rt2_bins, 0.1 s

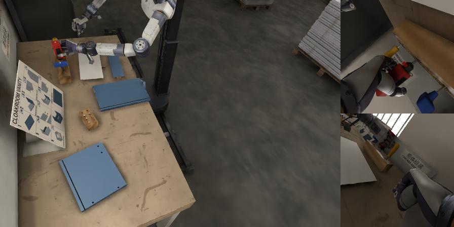R 619 -87 939, 36 26 -90, 73 53 44, 0, tips 21 43 81, 18 44 123, 6 44 75, -10 41 66, -23 39 60. L 774 214 1002, 98 19 -10, -17 97 16, 66, tips 15 -6 125, 21 -87 125, 4 -87 125, -13 -88 121, -27 -90 109. Base. Camera 679 1491 1888, -36 -54 -76, -91 38 16

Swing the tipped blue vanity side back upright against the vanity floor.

0 128 128 128 128 128 128 255 128 128 128 128 128 128 128 128 128 128 128 128 128 128 128 117 126 128 128 128 128 80 128 128 128 128 128 128 128 128 128 128 128 128 128 128 128 128 128 128
